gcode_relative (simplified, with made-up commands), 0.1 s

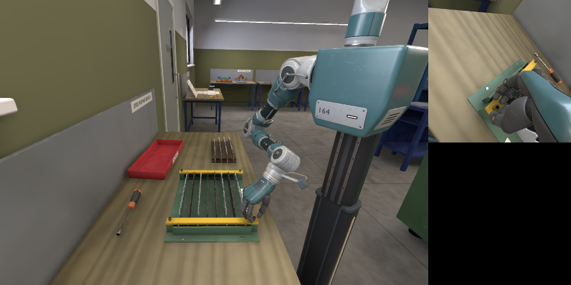R 271 -80 63, 0 -2 -100, 99 -12 0, 20, tips 15 29 124, 24 65 125, 6 65 125, -10 40 66, -22 40 59. Base. Camera 669 304 553, -47 -80 -38, -86 50 2

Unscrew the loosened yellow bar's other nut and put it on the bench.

G4 P0
